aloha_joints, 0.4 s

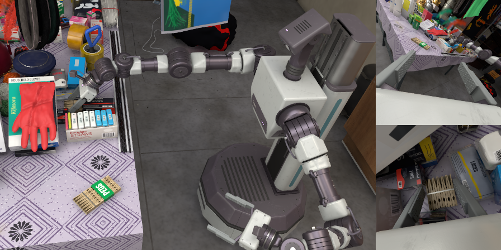R joints 81 3 -11 13 -19 -52 -161, 867 -199 600, 63 3 -78, 5 -100 0, 66. L joints -30 57 65 107 -59 40 -102, 413 443 736, 74 -67 -7, -63 -72 28, 104. Torso joints 319. Camera 753 978 1698, -23 -67 -71, -97 19 13
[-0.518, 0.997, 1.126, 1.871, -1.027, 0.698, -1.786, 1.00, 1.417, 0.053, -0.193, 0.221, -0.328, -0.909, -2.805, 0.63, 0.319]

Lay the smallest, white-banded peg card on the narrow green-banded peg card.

[-0.518, 0.997, 1.126, 1.870, -1.026, 0.697, -1.786, 1.00, 1.418, 0.051, -0.190, 0.217, -0.322, -0.908, -2.812, 0.54, 0.319]
